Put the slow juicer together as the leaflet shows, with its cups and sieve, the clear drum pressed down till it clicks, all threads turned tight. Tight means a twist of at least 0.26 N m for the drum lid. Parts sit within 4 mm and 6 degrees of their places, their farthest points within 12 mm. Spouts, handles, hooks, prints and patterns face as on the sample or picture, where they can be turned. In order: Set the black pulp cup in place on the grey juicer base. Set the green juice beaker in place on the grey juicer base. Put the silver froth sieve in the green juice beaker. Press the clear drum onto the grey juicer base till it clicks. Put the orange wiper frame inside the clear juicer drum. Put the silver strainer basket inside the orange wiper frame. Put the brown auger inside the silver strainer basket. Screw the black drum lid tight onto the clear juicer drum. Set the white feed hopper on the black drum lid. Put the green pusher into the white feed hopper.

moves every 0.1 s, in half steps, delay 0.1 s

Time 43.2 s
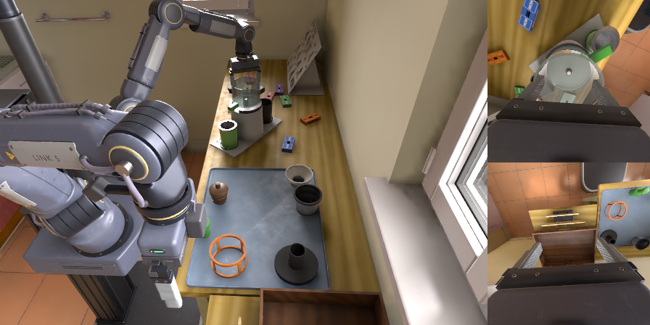C540 R471611323500600500507500600110e397565346 L494672569500600500402500480095e435581529

L496522498
L496522498
L499520498
L499520498
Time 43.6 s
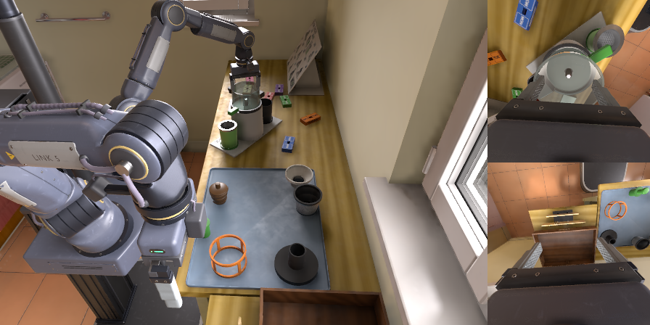C540 R471611322500600500507500600110e397565346 L494676569500600500402500480095e436582530

L499526498
L499528498
hold
hold
hold
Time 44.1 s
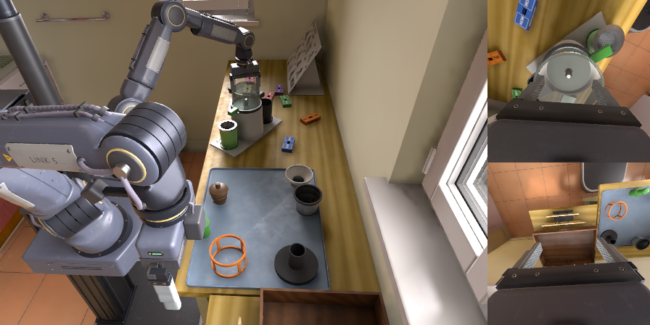C540 R470612322500600501507499600110e397565346 L494676569500600500402500480095e436582531

L499520498
L499510498
L499502498
L499496498
L499494498
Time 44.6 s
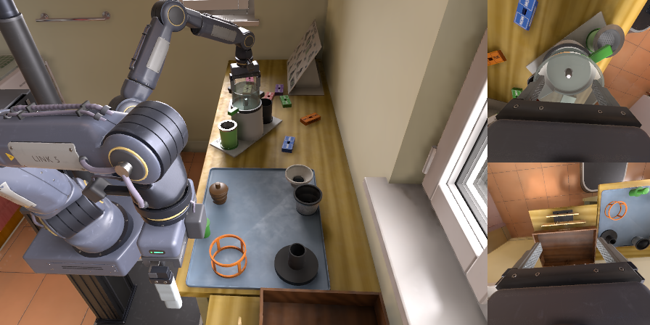C540 R471611322500600500507500600110e397566346 L494676569500600500402500480095e436582530

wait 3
L500494497500500500490
L500494497500500500490
L500494497500500500490
hold
hold
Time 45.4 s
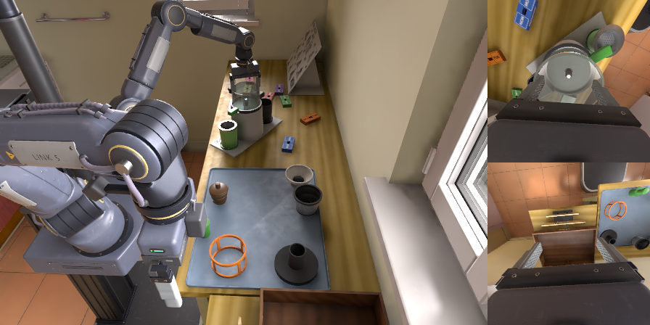C540 R471611323500600500507500600110e397565346 L494676569500600500402500480089e436582530

L497498500500500500479
hold
hold
hold
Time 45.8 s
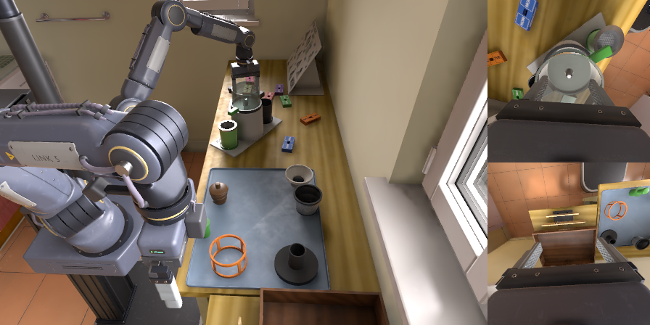C540 R471611322500600500507500600110e397565346 L494676569500600500402500480068e436582530

hold
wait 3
L497498497
hold
L497498497
